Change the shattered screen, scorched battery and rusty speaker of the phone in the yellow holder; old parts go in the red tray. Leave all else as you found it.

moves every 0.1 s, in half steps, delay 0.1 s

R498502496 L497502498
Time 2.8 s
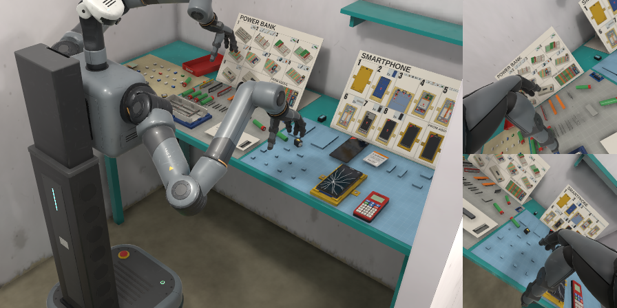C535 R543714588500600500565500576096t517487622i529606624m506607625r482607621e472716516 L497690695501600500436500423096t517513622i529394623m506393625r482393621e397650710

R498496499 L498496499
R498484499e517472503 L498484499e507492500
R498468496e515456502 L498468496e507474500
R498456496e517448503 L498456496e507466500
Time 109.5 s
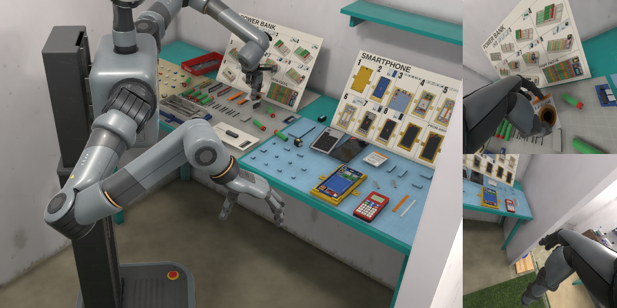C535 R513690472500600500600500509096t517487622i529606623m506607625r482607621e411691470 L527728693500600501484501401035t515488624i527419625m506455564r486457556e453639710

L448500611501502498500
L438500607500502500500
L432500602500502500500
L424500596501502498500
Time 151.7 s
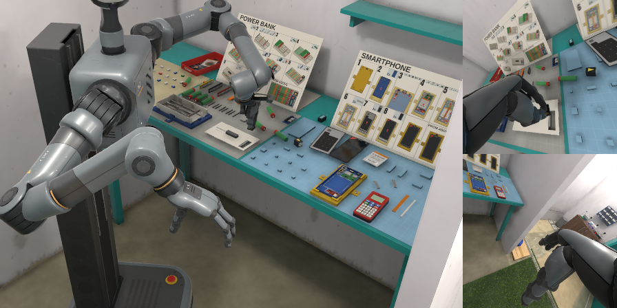C535 R490689458500600499600500491096t517487622i529606623m506607625r482607621e389690471 L527729632499600496479496402000t516461623i525441625m506455563r486458557e495653685

L472484485502502497500 B568497458
B564497460
B561498464
B557498469
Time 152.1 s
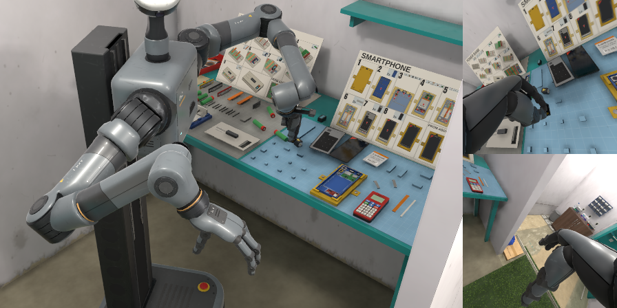C535 R500691441501600501598500479096t517487622i529606623m506607625r482607621e404692472 L558727610499600497466497406000t516461623i525441625m506455563r486458557e535652672

B552498472
R492506490 B545498474
B536499480
L492498502 B528499486
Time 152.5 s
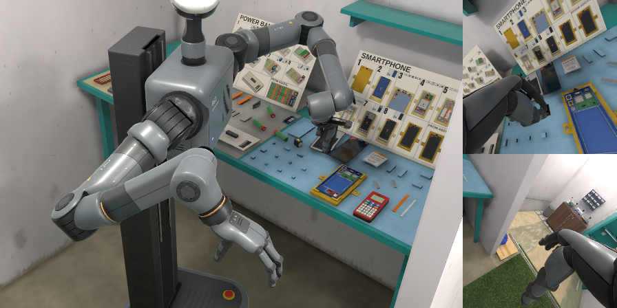C535 R510690433500600500595500470096t517487622i529606623m506607625r482607621e416692470 L583728596498600497458497409000t516461623i525441625m506455563r486458557e564652658

L494500510 B518499492
R495496509
hold
hold
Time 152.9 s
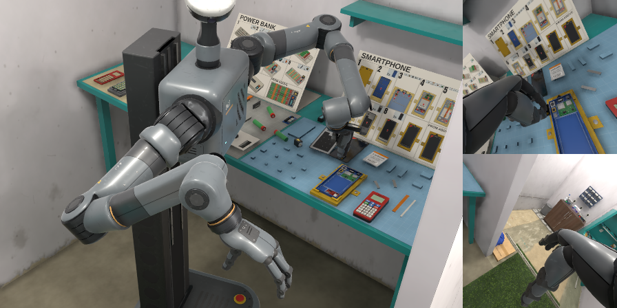C535 R514690429500600500595500467096t517487622i529606623m506607625r482607621e421692469 L592728590498600497456497410000t516461623i525441625m506455563r486458557e574652652

hold
R500502500
hold
hold
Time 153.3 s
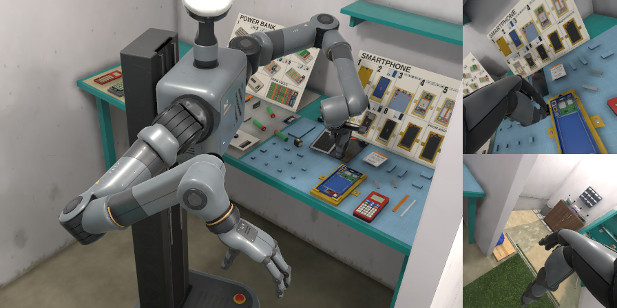C535 R513690429500600500595500467096t517487622i529606623m506607625r482607621e421691469 L591727590499600497456497410000t516461623i525441625m506455563r486458557e574652652

hold
L483506485e513500475 B500500500
L472516469e522500452
L459526448e530502427
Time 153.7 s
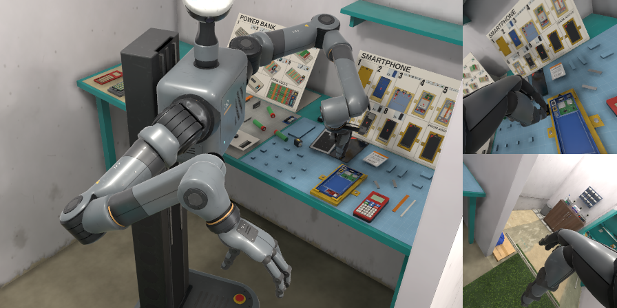C535 R513690429500600500594500467096t517487622i529606623m506607625r482607621e421691469 L590728589499600497456497410000t516461623i525441625m506455563r486458557e575651651

L448532434e532504412
L446536435e526504402
L449540441e519512409
L466542463
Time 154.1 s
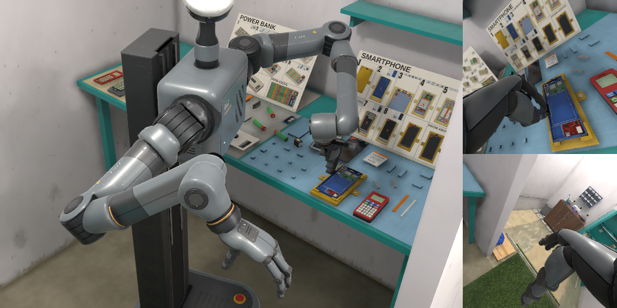C535 R513690429500600500594500467096t517487622i529606623m506607625r482607621e421691469 L581734576499600497456497410000t516461623i525441625m506455563r486458557e581651634

L485538486
L496524500
hold
L497500501
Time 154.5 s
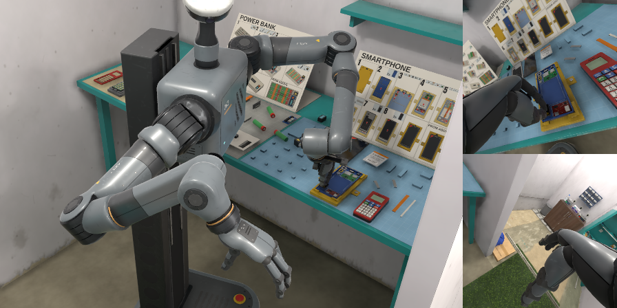C535 R513690429500600500594500467096t517487622i529606623m506607625r482607621e421691469 L576742571499600497456497410000t516461623i525441625m506455563r486458557e582655626

hold
hold
hold
hold
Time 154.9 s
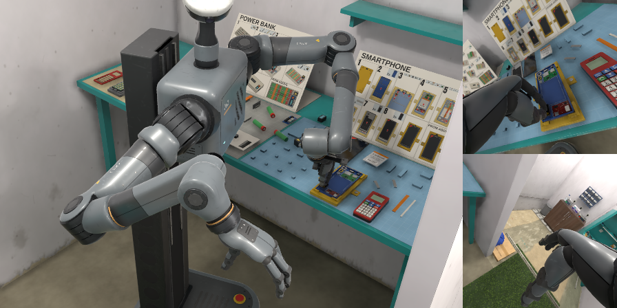C535 R513690429500600500595500467096t517487622i529606623m506607625r482607621e421691469 L576742571499600497456497410000t516461623i525441625m506455563r486458557e582655626

hold
hold
L493500503
hold
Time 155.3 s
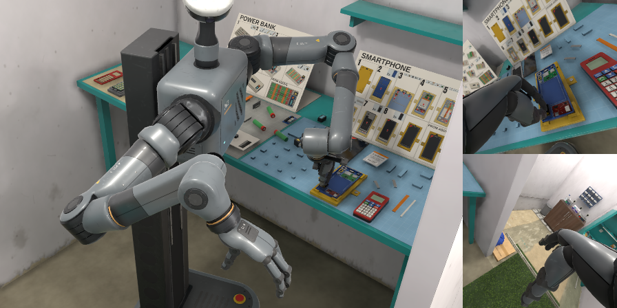C535 R513690429500600500595500467096t517487622i529606623m506607625r482607621e421691469 L576742571499600497456497410000t516461623i525441625m506455563r486458557e582655626

hold
hold
L495508501
L493514500497498501500
L495514501
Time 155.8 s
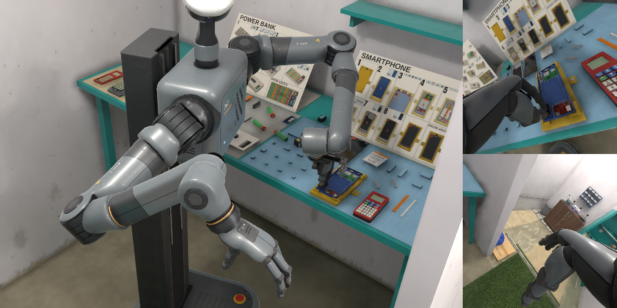C535 R513690429500600500595500467096t517487622i529606623m506607625r482607621e421691469 L576742572499600497456497410000t516461623i525441625m506455563r486458557e582656626

L497508501
L497506501
L497508501
hold
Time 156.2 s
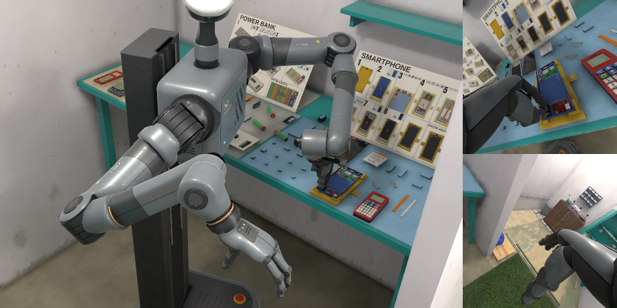C535 R513690429500600500595500467096t517487622i529606623m506607625r482607621e421691469 L576744572498600496457495410000t516461623i525441625m506455563r486458557e582657626

L496508502
hold
hold
hold
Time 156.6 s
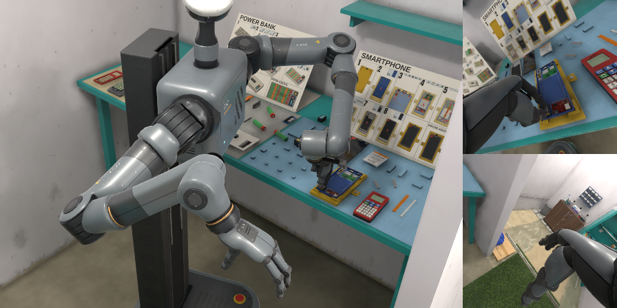C535 R513690429500600500594500467096t517487622i529606623m506607625r482607621e421691469 L576744572499600496456496410000t516461623i525441625m506455563r486458557e582657626

L499502502500500500500
hold
hold
hold
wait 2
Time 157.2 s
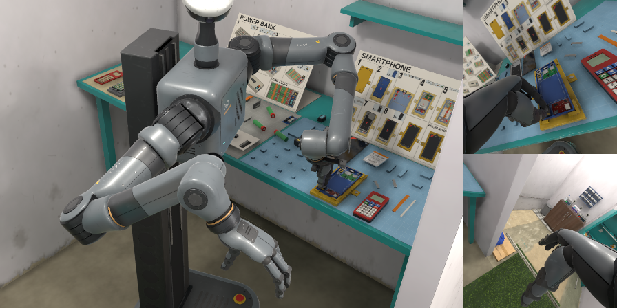C535 R513690429500600500595500467096t517487622i529606623m506607625r482607621e421691469 L576744572499600496456495410000t516461623i525442625m506455563r486458557e582657626

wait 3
Lt502494498i500506498m500501503r500500502
Lt501501499i500502499m500502507r500501505
Lt501505500i500499500m500500506r500500507
L497500501t501505500m500500506r500501506
Lt500505501i500498501m500499506r500501505
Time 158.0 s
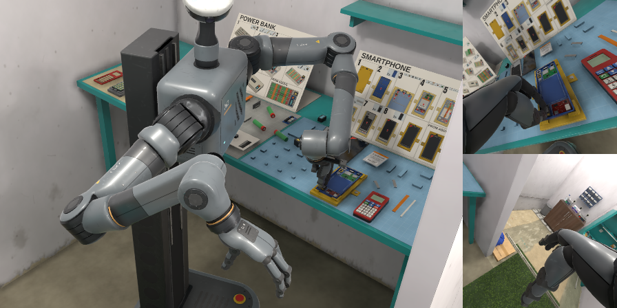C535 R513690429500600500595500467096t517487622i529606623m506607625r482607621e421691469 L576744572499600496457496410000t517464623i524442624m506456570r487458563e582657626

Lm500500505
L496502500t500501500
L496504500
L496500500t500499500
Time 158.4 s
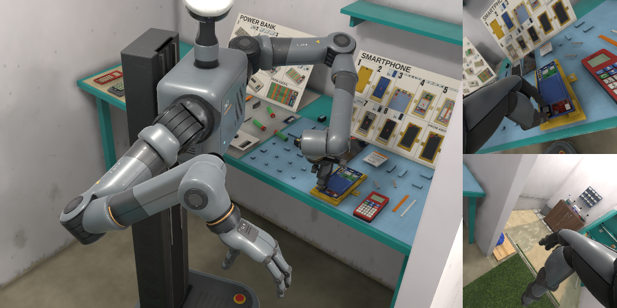C535 R513690429500600500595500467096t517487622i529606623m506607625r482607621e421691469 L576744572499600496457496410003t517467624i525440625m506456575r487459566e582657626

L497496501
L497492501
L497494501
L497496501
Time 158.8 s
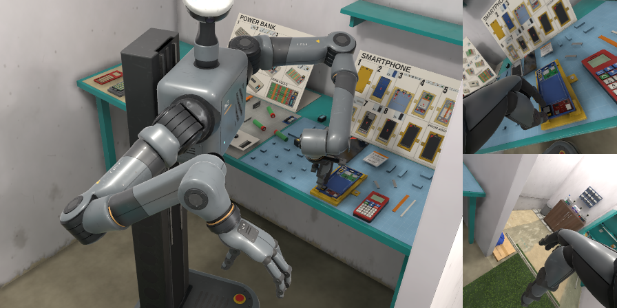C535 R513690429500600500595500467096t517487622i529606623m506607625r482607621e421691469 L575743572499600496457495410002t517467624i525440625m506456575r487459566e582656626

hold
hold
L499502502503502499500
L500500507509504496500
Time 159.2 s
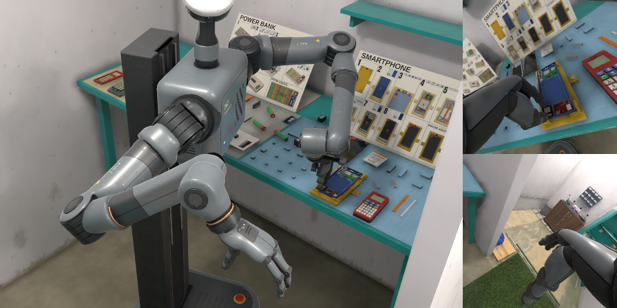C535 R513690429500600500595500467096t517487622i529606623m506607625r482607621e421691469 L575742572499600496456496410002t517467624i525440625m506456575r487459566e582656627

L503500514514506492500e501488475
L505500515517506491500e500474461
L503500514515506490500e499472460
L501506510510504495500e498482468
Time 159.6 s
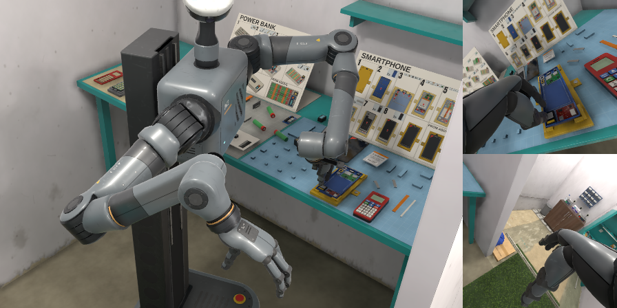C535 R513690429500600500594500467096t517487622i529606623m506607625r482607621e421691469 L577742575504600506453507412002t517467624i525440625m506456575r487459566e582653622

L498510503e498494480
L499508502e499498490
L499508502
L497506501
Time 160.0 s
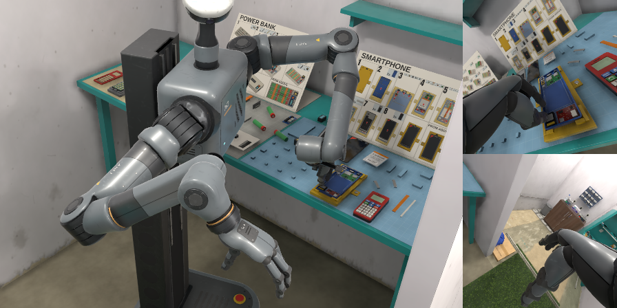C535 R513690429500600500595500467096t517487622i529606623m506607625r482607621e421692469 L577744576505599509452511413002t517467624i525440625m506456575r487459566e582650617

L496508500
L497512501
L497514501
L499516502t500502500
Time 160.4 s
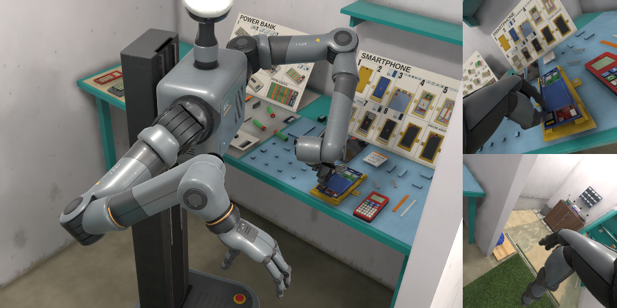C535 R513690429500600500595500467096t517487622i529606623m506607625r482607621e421692469 L577744575505599509452510413000t516465623i525440625m506456575r487459566e582650617

L498518503500500500500
L498518503t501504501
hold
Lt501505502
Lt501506502
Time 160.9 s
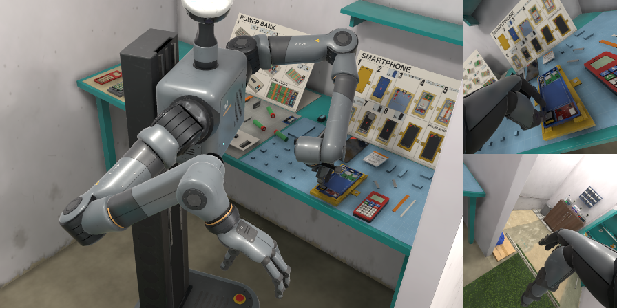C535 R513690429500600500594500467096t517487622i529606623m506607625r482607621e421692469 L577744575506600508452510413000t517464623i525440625m506456575r487459566e582650617

Lt501507502
hold
Lt501508502
hold
Lt501509503
L501512503
L501508503
L499504502t501509502
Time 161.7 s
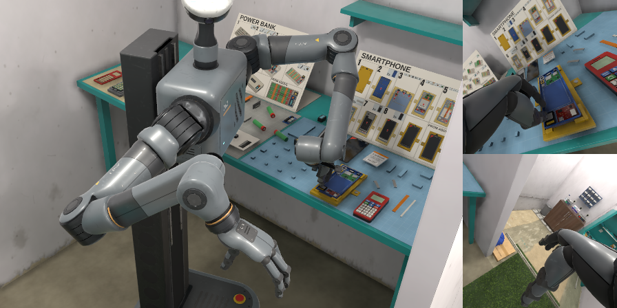C535 R513690429500600500595500467096t517487622i529606623m506607625r482607621e421692469 L577744576505599508452510413001t517465624i525440625m506456575r487459566e582650617

L497498501t501509501
L497492498t500508501
L497484498t499503500
L497480501t499495499
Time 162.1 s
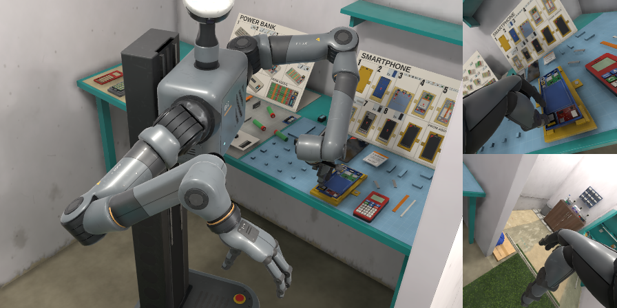C535 R514690429500600500595500467096t517487622i529606623m506607625r482607621e421692469 L577742576505599509452510413009t518474625i525440625m506456575r487459566e582649618

L496482502t499494499
L496490502t500495499
Lt500497499
hold
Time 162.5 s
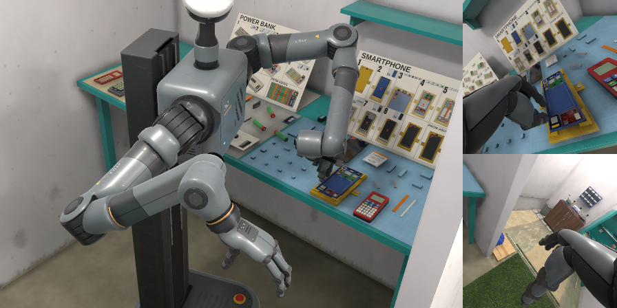C535 R513690429500600500595500467096t517487622i529606623m506607625r482607621e421692469 L577739576505599509452510413003t517468624i525440625m506456575r487459566e581647619

L498502499
L502500501t500503500i500497500
L515496507t500508500i501492500
L531490514t500513500i501487500
L559492526497502501500t500517500i501484500
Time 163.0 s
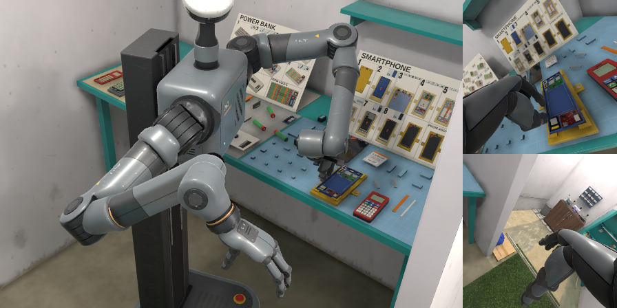C535 R513690429500600500595500467096t517487622i529606623m506607625r482607621e421692469 L580738576505599509452510413010t517472623i525435625m506456575r487459566e581646621

L582498538496504502500t500518500i502483500
L593502551496504502500t500512500
L595502564496504502500
L584502578496504502500
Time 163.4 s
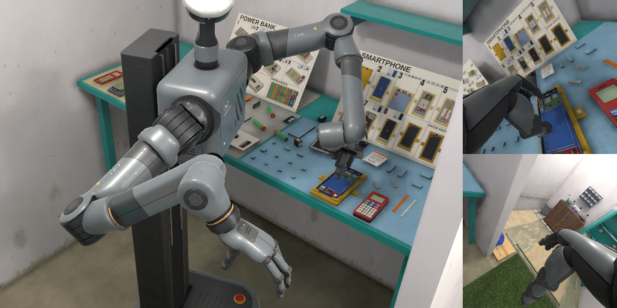C535 R513690429500600500595500467096t517487622i529606623m506607625r482607621e421692469 L595738584504600507450508414036t517490624i527417625m506456575r487459566e579643632

L575500589495504501500
L571502592495504501500
L573502588496504502500
L573502576496504502500e485502533
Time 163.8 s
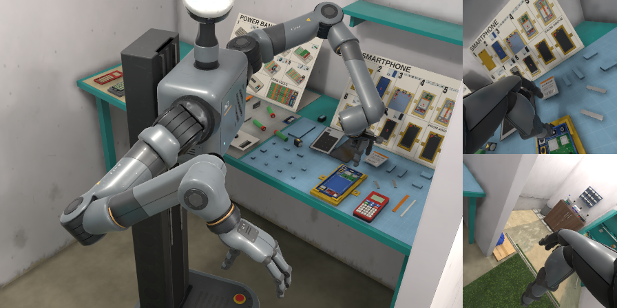C535 R513690429500600500595500467096t517487622i529606623m506607625r482607621e421692469 L613738602502600503447504415039t517491624i527416625m506456575r487459566e573641649

L570506563e495506516
L547520538497502501500e507514497
L520530517
L504522505
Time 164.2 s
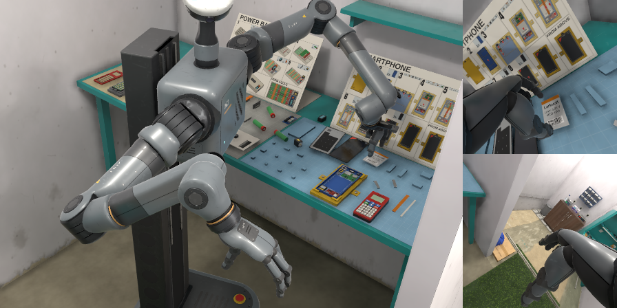C535 R514690429500600500595500467096t517487622i529606623m506607625r482607621e421691469 L627740616500600501445500416039t517491624i527416625m506456575r487459566e570641656

hold
hold
hold
hold
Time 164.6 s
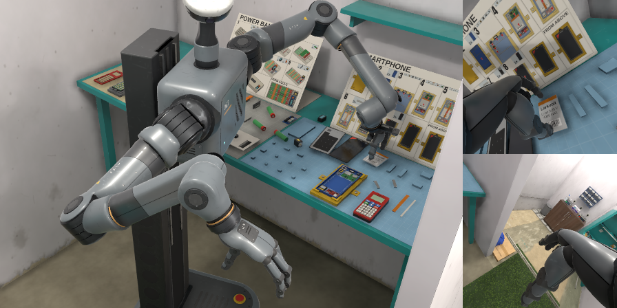C535 R513690429500600500595500467096t517487622i529606623m506607625r482607621e421692469 L628742616500600500445500417039t517491624i527416625m506456575r487459566e570642655

hold
hold
L497500501
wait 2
L501508498500506500500
L502516497501510498500
